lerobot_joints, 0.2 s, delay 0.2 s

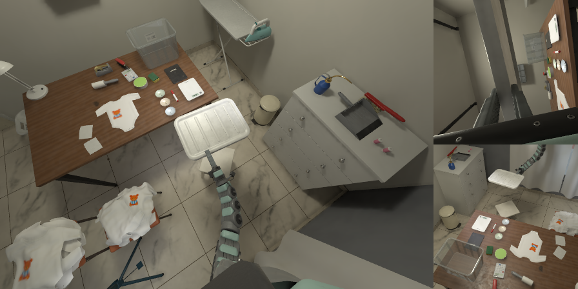R joints 47 -8 0 20 -50 20 -50, 512 -117 1056, 98 -8 19, 19 -3 -98, 23. Torso joints 530. Base. Head -31 69. Camera 268 -29 1832, 31 -19 -93, -52 -85 0
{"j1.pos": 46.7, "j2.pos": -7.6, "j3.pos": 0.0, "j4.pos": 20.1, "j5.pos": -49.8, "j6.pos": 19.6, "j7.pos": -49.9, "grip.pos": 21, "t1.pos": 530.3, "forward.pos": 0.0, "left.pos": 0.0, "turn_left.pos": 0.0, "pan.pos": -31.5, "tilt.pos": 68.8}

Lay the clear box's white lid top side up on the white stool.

{"j1.pos": 53.1, "j2.pos": -8.2, "j3.pos": 2.6, "j4.pos": 18.8, "j5.pos": -46.5, "j6.pos": 22.8, "j7.pos": -52.4, "grip.pos": 0, "t1.pos": 530.4, "forward.pos": 0.2, "left.pos": 0.0, "turn_left.pos": 0.0, "pan.pos": -31.5, "tilt.pos": 68.8}
